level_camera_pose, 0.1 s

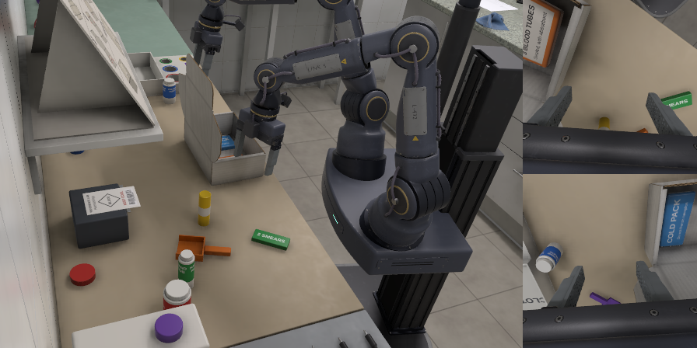R -110 643 1382, -16 98 -7, 41 0 -91, 65. L 57 711 1029, -9 99 -12, 73 -2 -68, 94. Base. Camera 826, 6 59 81, 99 -11 0
R473661595484598493541500409065 L514678507491599488573498432094 B500500500

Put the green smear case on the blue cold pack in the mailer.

L520681493490598480585498447102
